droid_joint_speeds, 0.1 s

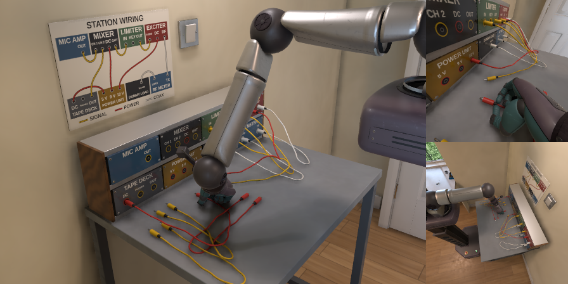R joints -4 93 33 79 69 -71 16, 559 106 -4, 46 2 -89, 5 -100 0, 0, tips 18 36 106, 19 57 108, 7 43 74, -10 40 66, -21 39 60. Torso joints 851. Base. Camera -76 785 594, 61 -68 -41, -76 -65 -3

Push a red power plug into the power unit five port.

[0.00, 0.00, 0.00, 0.00, 0.00, 0.00, 0.00, 1.00, 0.001, -0.045, -0.001, 0.002, -0.012, 0.000, 0.000, 0.000, 0.000, 0.000, 0.000, 0.000, 0.000, 0.000, 0.000, 0.000, 0.000, 0.000, 0.00]
